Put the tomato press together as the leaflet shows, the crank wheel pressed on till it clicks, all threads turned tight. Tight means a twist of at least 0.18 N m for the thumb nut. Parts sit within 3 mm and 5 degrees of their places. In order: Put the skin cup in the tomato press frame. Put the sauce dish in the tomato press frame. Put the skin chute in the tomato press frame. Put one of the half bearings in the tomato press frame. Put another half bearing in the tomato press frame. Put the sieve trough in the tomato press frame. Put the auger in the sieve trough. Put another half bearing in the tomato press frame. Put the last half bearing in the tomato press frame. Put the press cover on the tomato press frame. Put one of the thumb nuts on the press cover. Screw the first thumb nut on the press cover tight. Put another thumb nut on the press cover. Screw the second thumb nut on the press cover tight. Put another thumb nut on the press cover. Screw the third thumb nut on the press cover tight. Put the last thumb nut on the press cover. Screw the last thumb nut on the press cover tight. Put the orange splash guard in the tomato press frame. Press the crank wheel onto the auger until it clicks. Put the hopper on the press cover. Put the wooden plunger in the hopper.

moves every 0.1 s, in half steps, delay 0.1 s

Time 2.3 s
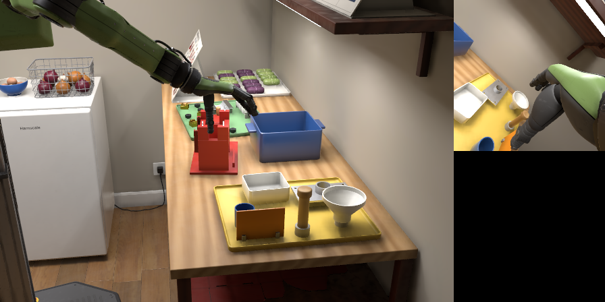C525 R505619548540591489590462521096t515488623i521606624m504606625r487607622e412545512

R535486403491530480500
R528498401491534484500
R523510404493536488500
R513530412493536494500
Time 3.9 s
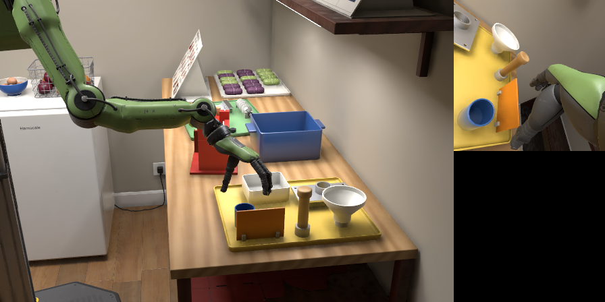C525 R510663540500596473595491470096t515488623i521606624m504606625r487607622e414610551

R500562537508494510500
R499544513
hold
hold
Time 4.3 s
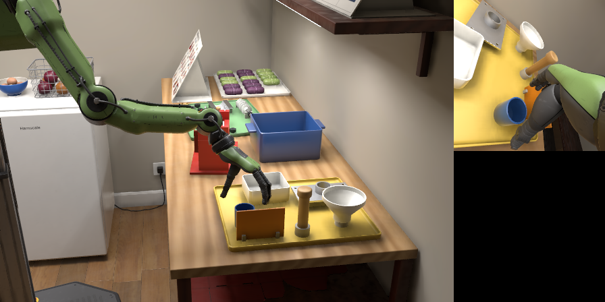C525 R510674547495597477596498473096t515488623i521606624m504606625r487607622e416611557

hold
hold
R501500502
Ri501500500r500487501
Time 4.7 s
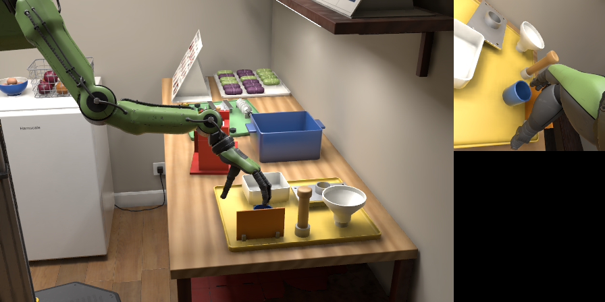C525 R510673547495597477596498473096t515488623i521606624m504606625r487607622e416611557

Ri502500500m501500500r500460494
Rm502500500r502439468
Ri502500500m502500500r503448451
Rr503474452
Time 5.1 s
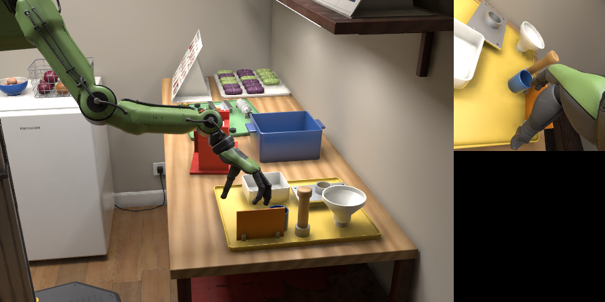C525 R510673547495597477596498473096t515488623i523606624m505606625r488554605e416611557

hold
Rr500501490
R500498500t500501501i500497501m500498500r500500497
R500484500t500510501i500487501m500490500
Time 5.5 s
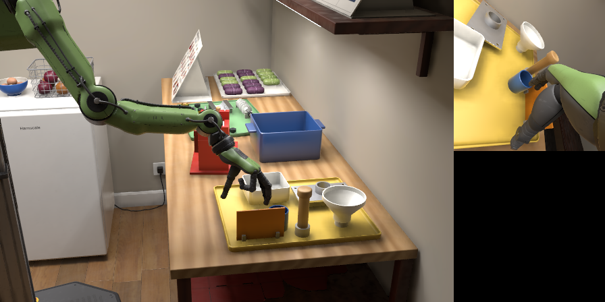C525 R510673547495597477596498473096t515488623i524605624m506606625r490541567e416611557

R500464500497502499500t500511501i500485501m500488500
R502442499496504500500t500510501m500488500
R506422500494504500500t500506500m500495500
R509408501493504499500i500501500m500499500
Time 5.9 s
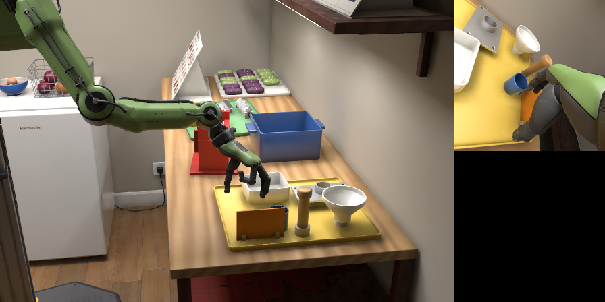C525 R510665547495597475596497471078t515499624i524590626m506593625r490540566e416610554

R510400502491504499500t500514501i499494500m500495500r500500499
R505396502491504499500t500503500i500499500m500499500r499500500
R499394503492504501500t499500500i500501500m500498500r500500501
R492404501492504501500t500495500i500503500r500500501
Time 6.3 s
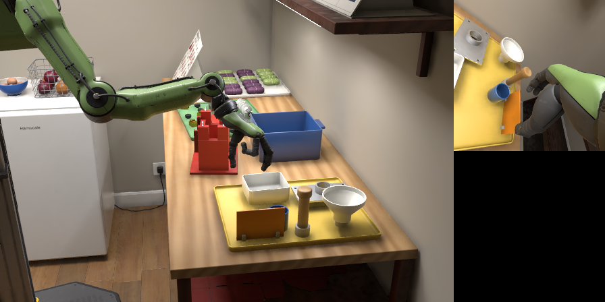C525 R512643547495595469595495469067t515507625i523587626m506590625r490540566e419606551

R489414500494504500500t500497500
R489444500496504500500
R496476500
hold
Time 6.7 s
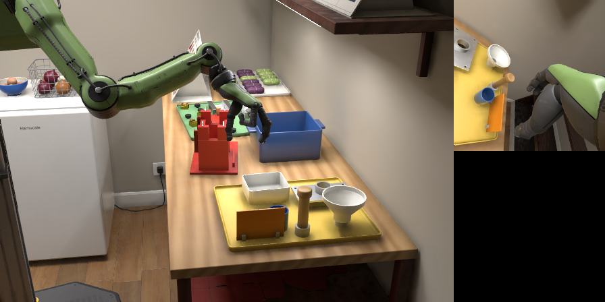C525 R510628547495594466594493466072t515503625i523590626m506591625r490540566e421603549

hold
hold
R499504503
R499514503e500514500
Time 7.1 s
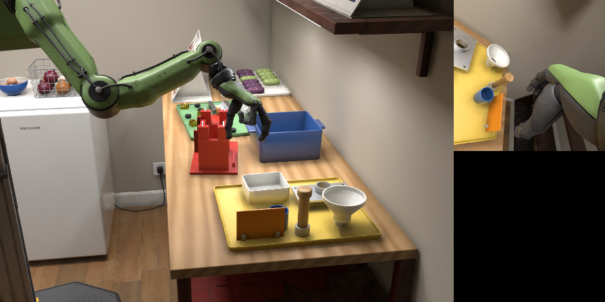C525 R510629547494594466594493466072t515503625i523590626m506591625r490540566e421603549

R500528500e500530500
R500540500e500542500
R502548499e500546500
R501558502e496548502
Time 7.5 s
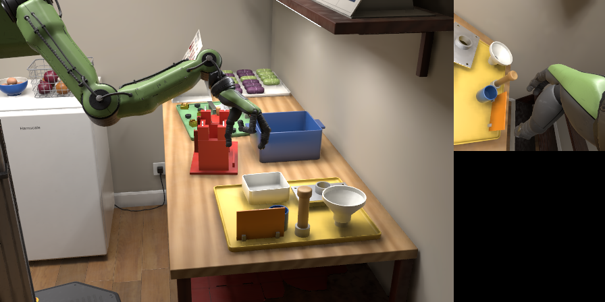C525 R510637547494594466594493466072t515503625i523590626m506591625r490540566e421611549

R499556503e496548502
R499546503e498546501
R500544500e500544500
R500546500e500544500
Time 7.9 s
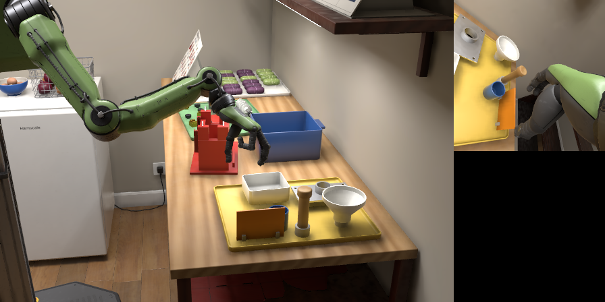C525 R510648547494594466594494466072t515503625i523590626m506591625r490540566e421621549

R500544500e500544500
R501544502e500544500
R501544502e501544502
R501544502e501544502
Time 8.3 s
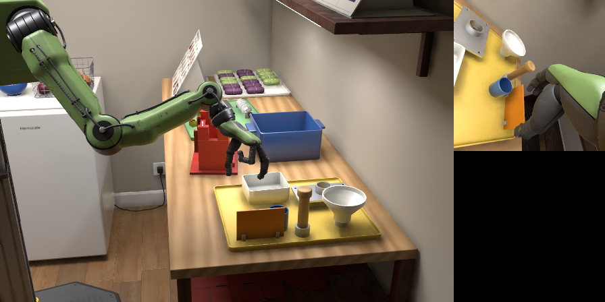C525 R510657547494594466594494466072t515503625i523590626m506591625r490540566e421631549

R500546500e500546500
R500546500e500546500
R500540500e502544499
R501528502e504536500
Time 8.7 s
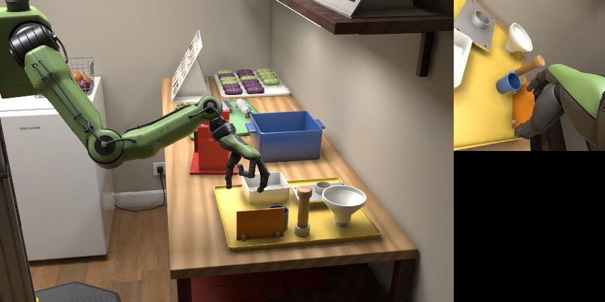C525 R510668547494594466594493466072t515503625i523590626m506591625r490540566e421641549

R501512502
hold
hold
hold
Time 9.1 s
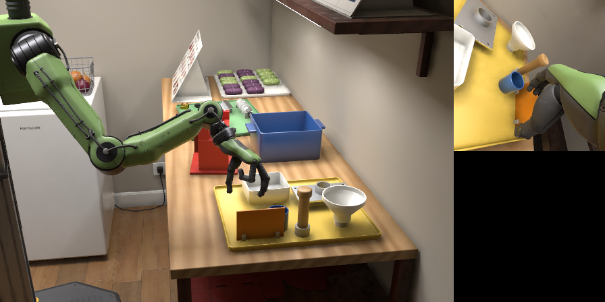C525 R510668547494594466594493466072t515503625i523590626m506591625r490540566e421643549

hold
R504504500500498500500
R526508495497492503500
R552512489496482506500
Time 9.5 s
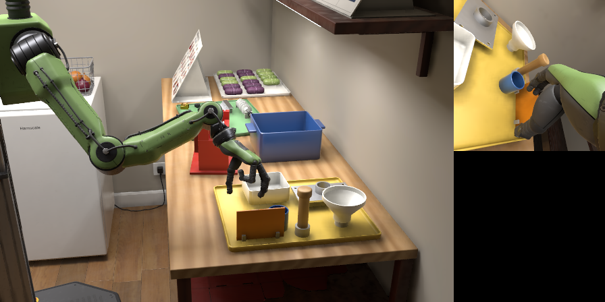C525 R512669547494594465595494469072t515503625i523590626m506591625r490540566e423642550

R573516489494476507500
R580520490492472508500
R573518493492470508500
R560516499492472506500
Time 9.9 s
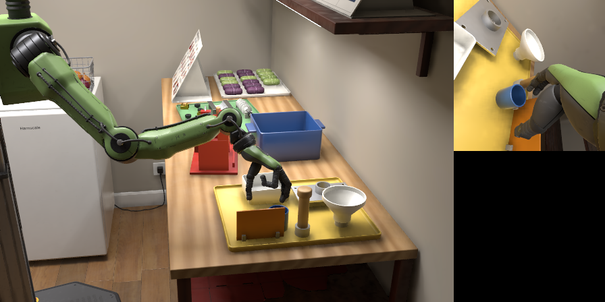C525 R529673544496591459599500490072t515503625i523590626m506591625r490540566e433637559

R535508501494482502500
R513502501
hold
hold
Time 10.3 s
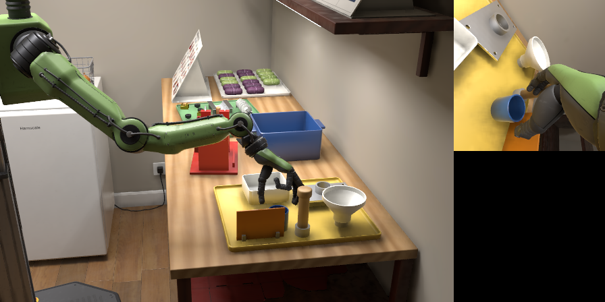C525 R532674544498591458600500495072t515503625i523590626m506591625r490540566e436634562

R500514500
R502530499502498499500
R502540499
R502538499502498499500
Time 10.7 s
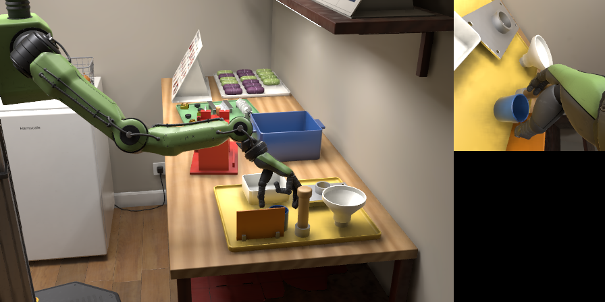C525 R532679544498591458600500496072t515503625i523590626m506591625r490540566e436635562

R501532502
R499524503
R498514501
R500504500500500500500
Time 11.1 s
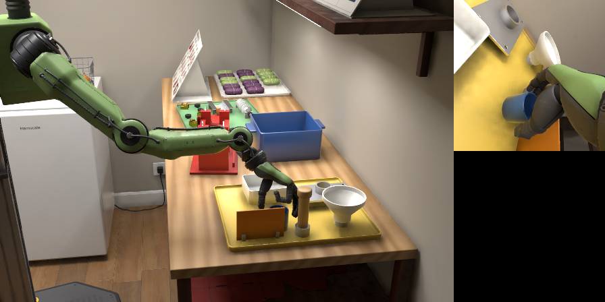C525 R532684544499591459600500497072t515503625i523590626m506591625r490540566e436635563

hold
hold
Rt500503500i500497500m500496500
Rt500504500i500496500m500495500
Rm500495500
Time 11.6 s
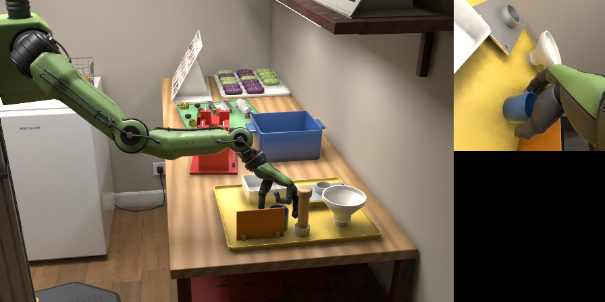C525 R532684544499591459600500497069t515504625i523589626m506589625r490540566e436635563

Rt500504500i500496500m500495500
Ri500496500m500495500
Rt500503500i500496500m500495500
Rt500503500i500496500m500495500
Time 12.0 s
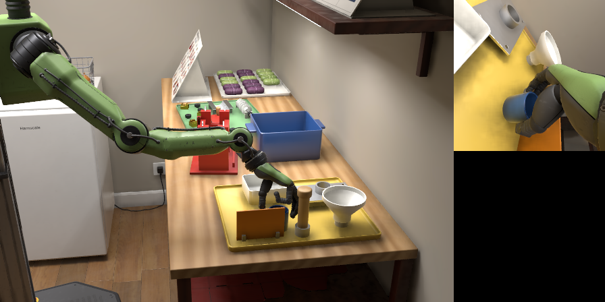C525 R532684544499591459600500497059t515509625i523583626m506582625r490540566e436635563

Rt500504500i500495500m500495500
Rt500504500m500495500
Rt500504500i500495500m500495500
Rt500499500i500495500m501500500
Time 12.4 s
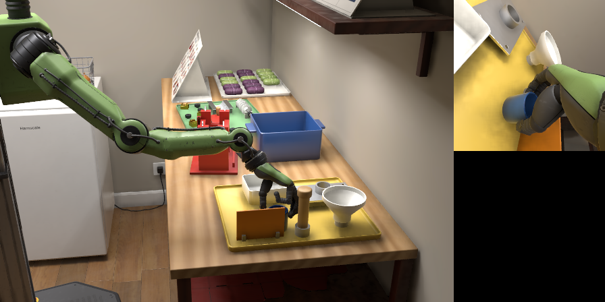C525 R532684544499591459600500497052t515512625i523579626m506577626r490540566e436635563

Ri500495500
Rt500506499i500498499m500497499r500500499
Rt501515498i500496499m500493498r500500497
R500498500t501521498i500494499m499490498
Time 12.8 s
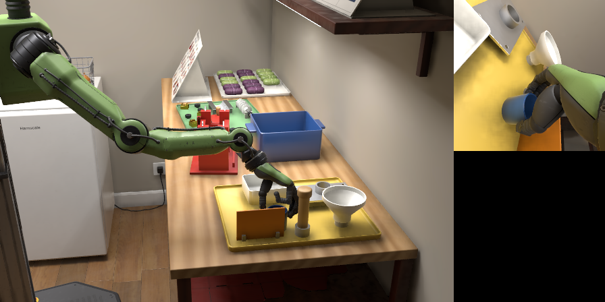C525 R532684544499591459600500497050t515511624i524576625m506576625r490540566e436635563

R500484500t501518498i499492499m500491498r500500497
R498464501498502501500t501518498i499490499m500490498r500500497
R493444505496500500500r500500497
R484430509493498503500r500500497
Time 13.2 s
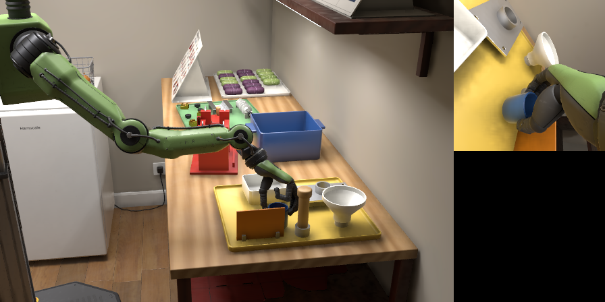C525 R532679544498591458600500496048t515513624i524577625m506576625r490540562e435635562

R469420515490498506500
R456412519489498509500r500501497
R445416523494502516500
R437420526498510520500
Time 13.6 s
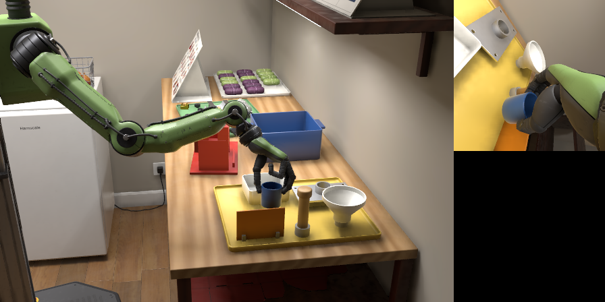C525 R525662547495588452600505498048t515513624i524576626m507576625r490541559e434636559

R439432526503512523500r500501498
R446444521503512523500
R468468511504508514500
R488488503502504506500r500501499
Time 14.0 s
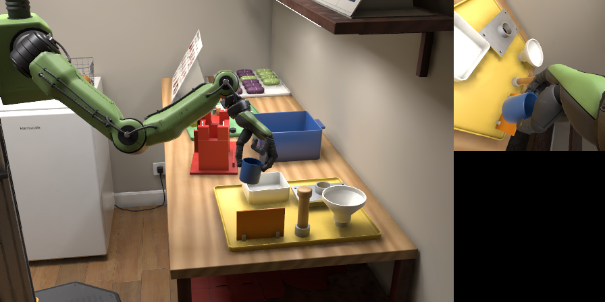C525 R513649552479586454598519490048t515513625i524576626m507576625r490542556e436633560

hold
hold
R498500501
B500500506
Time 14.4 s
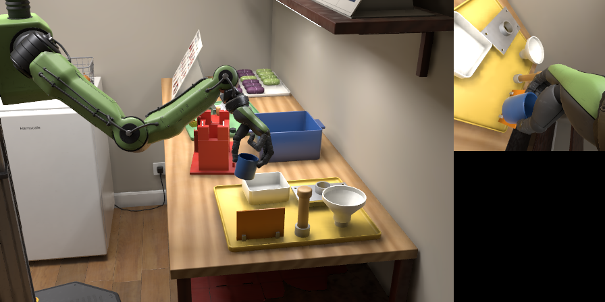C525 R512649552477586455597520489048t515513625i524576626m507576625r490543556e436633560

B500500515
B500500527
R501500504 B500500538
B500500549
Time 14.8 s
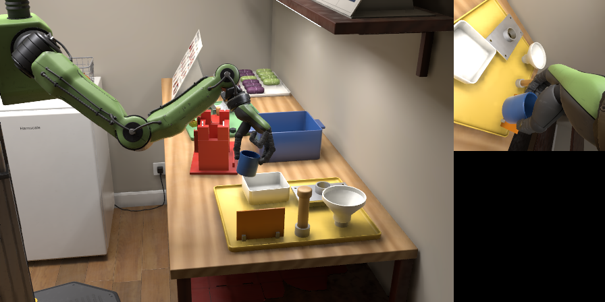C525 R516649564480586454598520496048t515513625i524576626m507576625r490543556e440633567

B500500557
R499498502 B500500565
B500500571
B500500576
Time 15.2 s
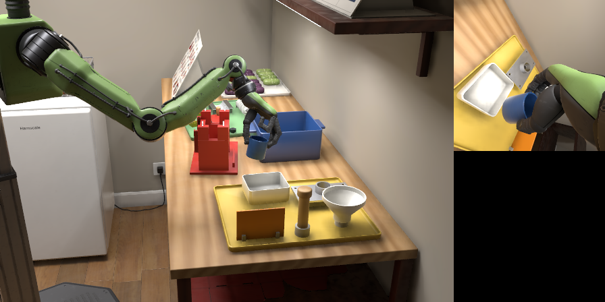C525 R523649598489586451597520514048t515513625i524576626m507576625r490543556e448633587

R500500502 B500500579
B500500582
B500500582
B500500582
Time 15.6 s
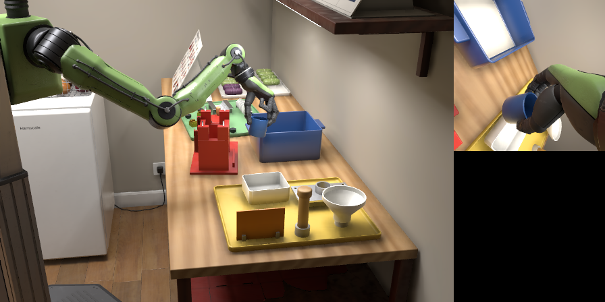C525 R524649637499586450592520534048t515513625i524576626m507576625r490543556e452633614

B500500578
B500500574
B500500568
B500500561
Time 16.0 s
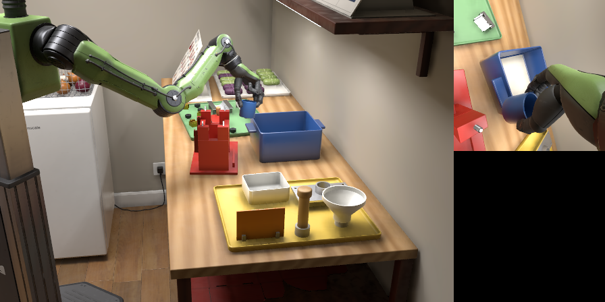C525 R515649678511586451582520554048t515513625i524576626m507576625r490543556e451633639

B500500553
B500500544
B500500533
R501498498 B500500522
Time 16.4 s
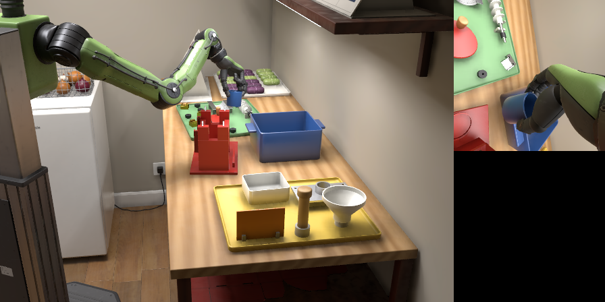C525 R503649705518586453573520566048t515513625i524576626m507576625r490543556e447633654

B500500510
R502500496
hold
hold
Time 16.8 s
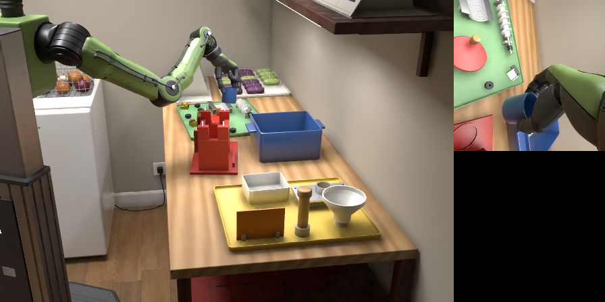C525 R502649708519586453571520567048t515513625i524576626m507576625r490543556e447633655

hold
hold
R494528486503510499500
R488558467503520499500
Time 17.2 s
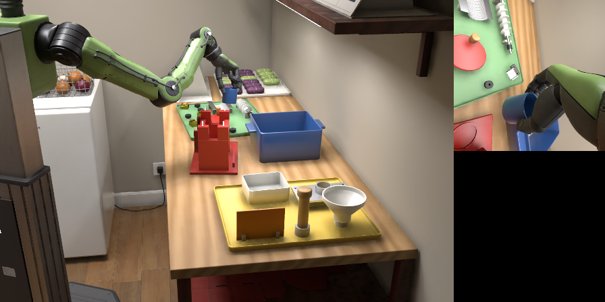C525 R502649708519586453572520566048t515513625i524576626m507576625r490543556e447634654

R482578451504526496500
R477580444509528491500
R463578439513526487500
R454570439516522486500
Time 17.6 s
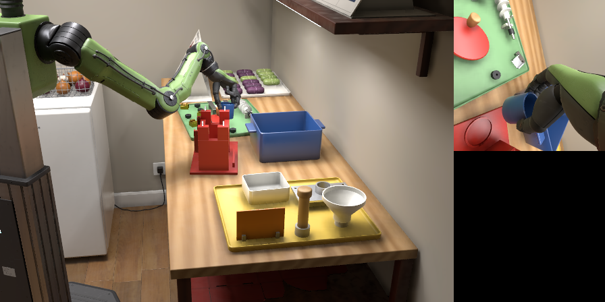C525 R498665697514588455584513553048t515513625i524576626m507576625r490543556e444643639

R453556443517516488500
R458542454515512492500
R474522476509506496500
R490508493
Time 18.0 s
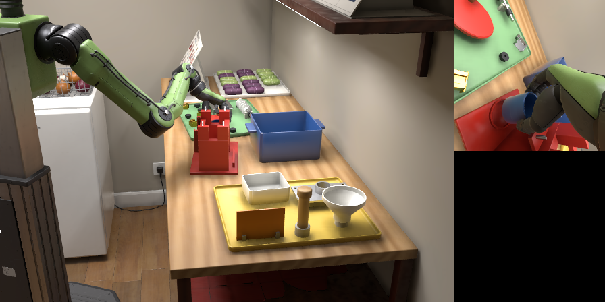C525 R488676686518592464590500544048t515513625i524576626m507576625r490543556e442648622

hold
hold
hold
hold
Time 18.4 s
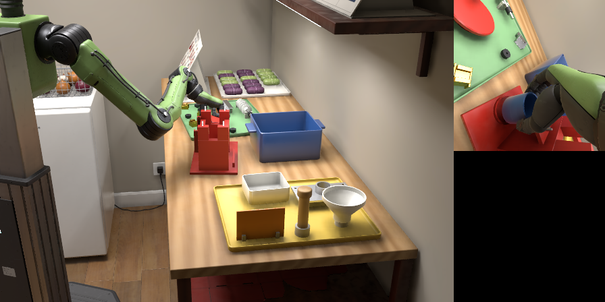C525 R488677687517592464590500544048t515513625i524576626m507576625r490543556e442648622

R505506498504510502500
R510514498504516504500
R507520499503512504500
R503518499
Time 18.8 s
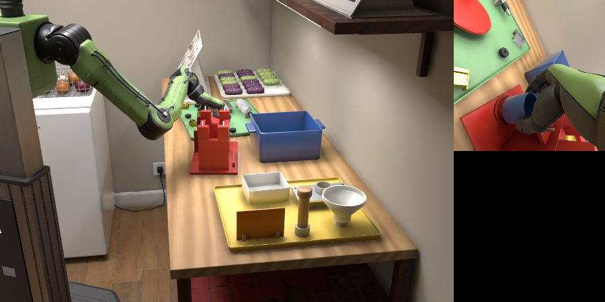C525 R489679686513592464593501538048t515513625i524576626m507576625r490543556e442648624

R501510498502502501500
hold
hold
hold
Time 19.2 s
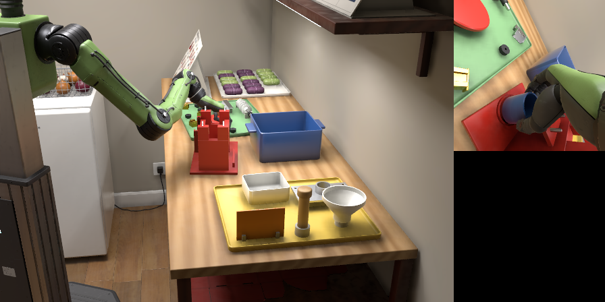C525 R490681686512593465593502536048t515513625i524576626m507576625r490543556e441648624

hold
R499502502500496500500
R499504502
R499506502500496500500
R499508502500496500500
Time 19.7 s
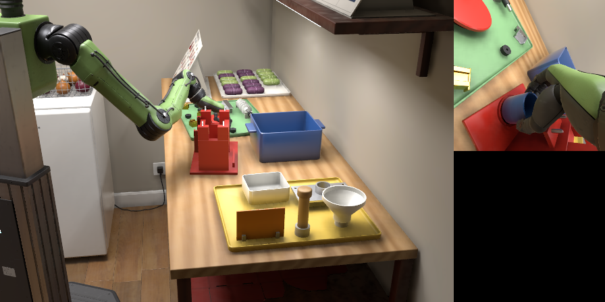C525 R490682687513593465592501539048t515513625i524576626m507576625r490543556e441649623

R498512499500496500500
R498512499500496500500
R500508500
R500506500
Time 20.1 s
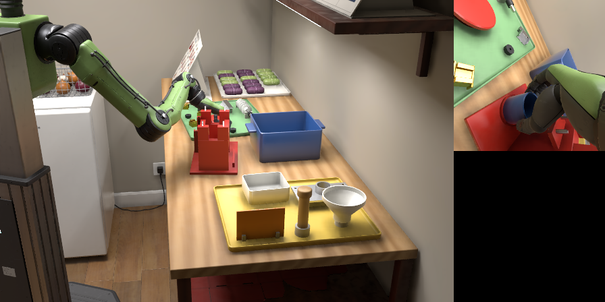C525 R489683686514593466591501541048t515513625i524576626m506575625r490543556e441649622

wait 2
Rt501510499i499495499m500495499
Rt501500500i500501500m500500501
Rt500499500i500502500m500502500
Rt500498500i500503500m500503500
Rt500497500i500504500m500504499
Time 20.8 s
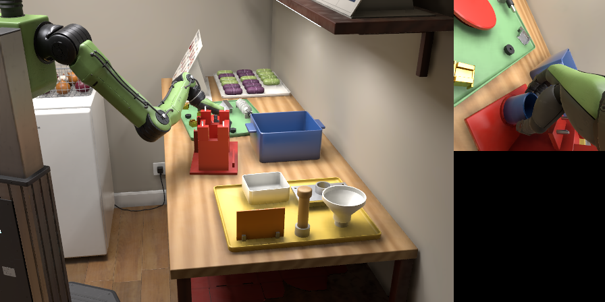C525 R490684686514593466591501541052t515511624i524578626m506577626r490543556e440649622

Rt500493500i500509500m500509500r500499502
Rt500495500m500509500r500499505
Rt500498500i500506500r500499506
Rr500499506
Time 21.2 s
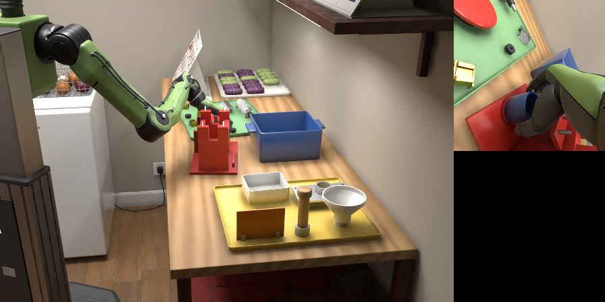C525 R490684686514593465591501541066t515505625i524586626m506586625r490542559e440649622

Rr500499505
Rr500499504
hold
R500494500
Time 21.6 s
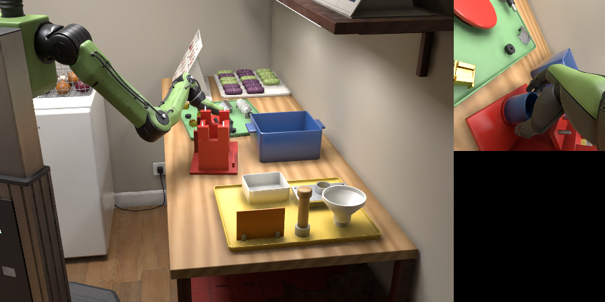C525 R490684686514593465591501541067t515506624i524587626m506587625r490540565e440649622

R500484500499500497500
R500472500
R497464501499502497500
R499468502
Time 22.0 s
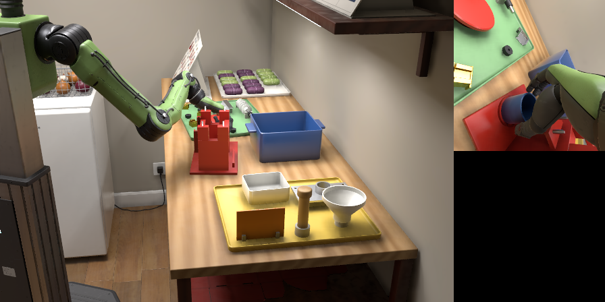C525 R489679687515592465592500540067t515506624i524587626m506587625r490540566e442648623

R500484500498500499500
hold
hold
hold
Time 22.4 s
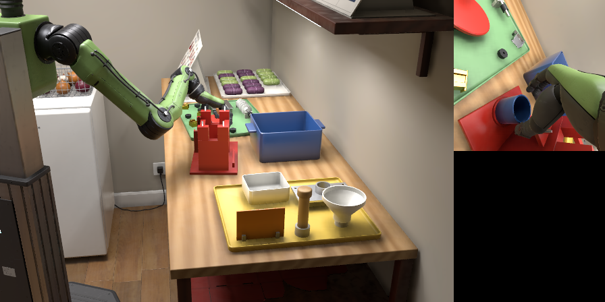C525 R489677687516592464592500540067t515506624i524587626m506587625r490540566e442648623

R500480500499500497500t500508500i500492500m500492500
R500458500t500512500i500489500m500488500
R504436504499500493500t500511500i500489500m500488500
R508422506504496488500t500510500m500495500
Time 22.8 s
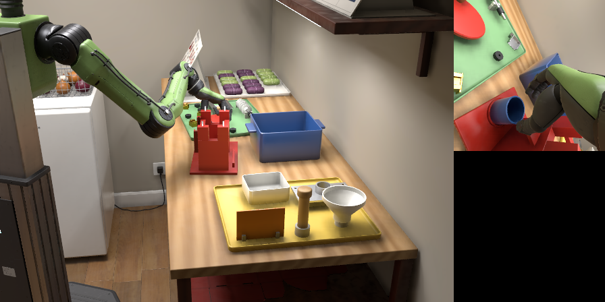C525 R490667687519591464591497541045t515517625i524577626m506575625r490540566e444645624

R510408507506492483500t500503500i500495500m500495500
R508402506507492481500t500502500i500495500
R506398505508490479500t500499500i500499500m500499500
R503398504506490479500t500506499i500497499m500498499
